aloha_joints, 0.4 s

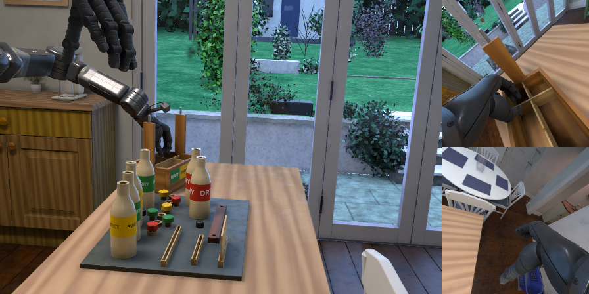R joints 114 38 -82 70 -109 94 -132, 595 -286 461, 0 0 -100, 94 -34 0, 96, tips 15 -12 123, 21 106 124, 4 106 125, -13 107 122, -28 104 102. L joints 45 89 -64 98 42 -68 107, 386 626 101, 14 3 -99, -21 -98 -6, 13, tips 14 -32 124, 23 -61 125, 6 -61 125, -10 -41 66, -21 -40 59. Torso joints 325. Base. Camera 898 -899 494, -19 96 -23, 98 21 4
[0.784, 1.550, -1.124, 1.717, 0.732, -1.180, 1.871, 0.14, 0.014, -0.032, 0.124, 0.023, -0.061, 0.125, 0.006, -0.061, 0.125, -0.010, -0.041, 0.066, -0.021, -0.040, 0.059, 1.996, 0.661, -1.423, 1.224, -1.910, 1.641, -2.308, 1.00, 0.015, -0.012, 0.123, 0.021, 0.106, 0.124, 0.004, 0.106, 0.125, -0.013, 0.107, 0.122, -0.028, 0.104, 0.102, 0.325, 0.000, 0.000, 0.000]

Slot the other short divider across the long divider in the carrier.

[0.938, 1.422, -1.051, 1.605, 0.807, -1.204, 1.592, 0.14, 0.015, -0.033, 0.124, 0.023, -0.061, 0.125, 0.006, -0.061, 0.125, -0.010, -0.041, 0.065, -0.021, -0.039, 0.060, 1.998, 0.659, -1.423, 1.221, -1.910, 1.642, -2.309, 1.00, 0.015, -0.012, 0.123, 0.021, 0.106, 0.124, 0.004, 0.106, 0.125, -0.013, 0.107, 0.122, -0.028, 0.104, 0.102, 0.324, 0.000, 0.000, -0.001]
